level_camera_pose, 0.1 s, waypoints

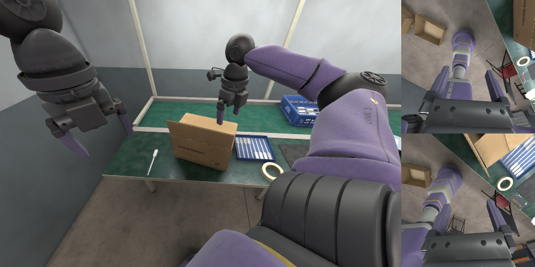R 88 249 345, 0 100 0, 75 0 66, 68. L -169 174 168, 0 100 0, 75 0 66, 68. Camera 681, 0 69 73, 100 0 0
R522562336500600500575500566068 L458543292500600500575500566068

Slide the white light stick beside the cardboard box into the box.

hold
